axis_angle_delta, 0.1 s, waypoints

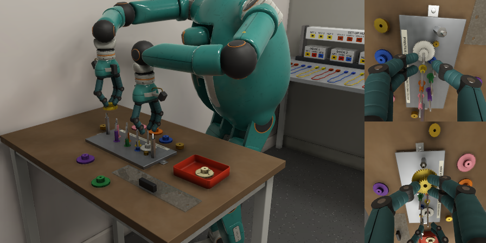R 494 44 138, -1 0 -100, -91 -41 1, 11, tips 0 -16 146, 12 11 147, -12 11 146. L 420 214 90, 0 0 -100, 91 41 0, 21, tips 0 19 146, 12 -19 146, -12 -19 146. Base. Camera 741 1223 506, -38 -86 -35, -92 40 0

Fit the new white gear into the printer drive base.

right position: 0.0 0.0 0.0; rotation: 0.54 -0.57 -0.62 0.3; gripper: 0.0; thumb: 0.0 0.7 -0.2; index: 0.0 -0.6 -0.2; middle: 0.0 -0.5 -0.2
left position: 0.1 0.0 1.0; rotation: -0.37 0.91 0.18 0.6; thumb: 0.0 0.0 0.0; index: 0.0 0.0 0.0; middle: 0.0 0.1 0.0
base: 0.0 0.0 0.0
